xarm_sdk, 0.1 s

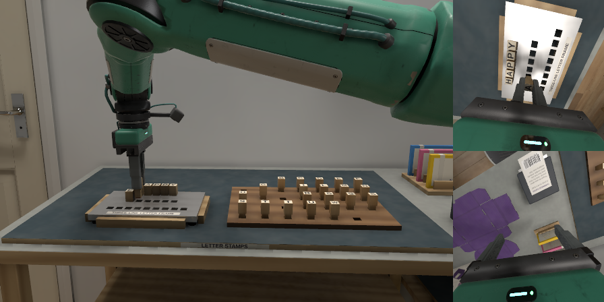R 574 64 246, 0 0 -100, 0 100 0, 110. L 329 838 79, 1 -1 -100, -97 -24 -1, 16. Base. Camera -357 418 320, 93 30 -22, 30 -95 -1
right.set_servo_cartesian([574.2, 64.3, 246.1, -179.9, -0.1, 180.0])
right.set_gripper_position(850)
left.set_servo_cartesian([329.2, 838.3, 78.7, -179.6, -0.7, -76.0])
left.set_gripper_position(123)
base.move(0.0, 0.0, 0.0)

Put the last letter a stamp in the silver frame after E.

right.set_servo_cartesian([574.1, 64.6, 246.1, -179.8, -0.1, 180.0])
left.set_servo_cartesian([328.8, 839.0, 73.3, -179.6, -0.7, -76.0])
left.set_gripper_position(0)
